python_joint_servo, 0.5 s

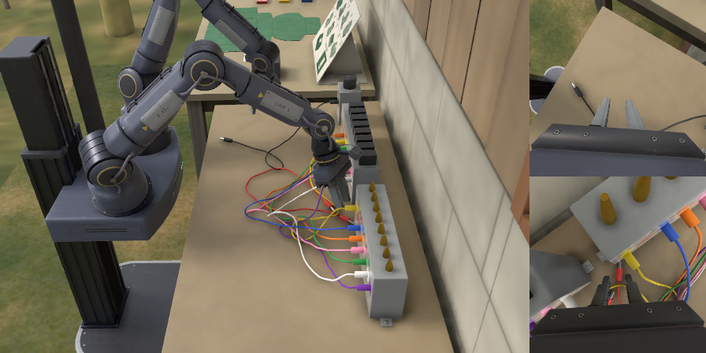R joints -24 57 -27 74 -15 41 50, 641 -168 861, 29 -18 -94, -52 -85 0, 27. L joints -28 32 -28 107 -28 59 136, 409 259 905, -15 32 -94, 91 42 0, 27. Torso joints 481. Base. Camera 509 -1261 1741, -5 81 -59, 100 3 -4
right.servo_j([-0.424, 0.986, -0.473, 1.284, -0.269, 0.723, 0.870])
right.gripper.move(0.027)
left.servo_j([-0.487, 0.550, -0.490, 1.864, -0.488, 1.038, 2.376])
left.gripper.move(0.027)
torso.move(0.481)
base.move(0.000, 0.000, 0.000)

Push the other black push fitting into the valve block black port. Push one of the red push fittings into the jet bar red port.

left.servo_j([-0.569, 0.533, -0.598, 2.040, -0.264, 0.992, 2.844])
left.gripper.move(0.022)
